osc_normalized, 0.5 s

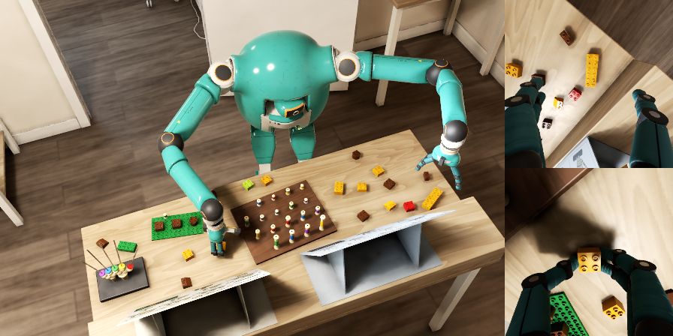R 602 -292 779, 0 0 -100, 98 -19 0, 25, tips 0 -21 144, 12 22 146, -12 22 146. L 483 498 908, 0 0 -100, 70 71 1, 126, tips 0 75 145, 12 -74 147, -12 -74 147. Base. Camera 1487 -147 2362, -61 0 -79, 8 100 -6

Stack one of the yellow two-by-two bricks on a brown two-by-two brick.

[-0.147, -0.321, 0.226, -0.003, -0.003, 0.085, 0.84, 0.000, 0.000, 0.000, 0.000, 0.000, 0.000, 0.000, 0.000, 0.000, 0.000, 0.000, 0.000, 0.000, 0.000, 0.000, -1.00, 0.000, 0.000, 0.000, 0.000, 0.000, 0.000, 0.000, 0.000, 0.000, 0.000, 0.000, 0.000]
